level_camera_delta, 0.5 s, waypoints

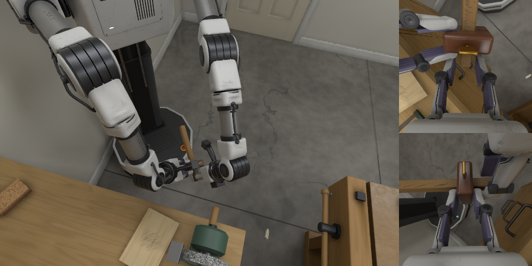R -9 792 318, 46 77 44, 31 33 -89, 24. L 32 813 294, -43 88 19, 85 32 42, 32. Camera 866, 4 86 50, 100 -4 0

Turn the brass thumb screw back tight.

R500500500500500500476 L522443503532432486500
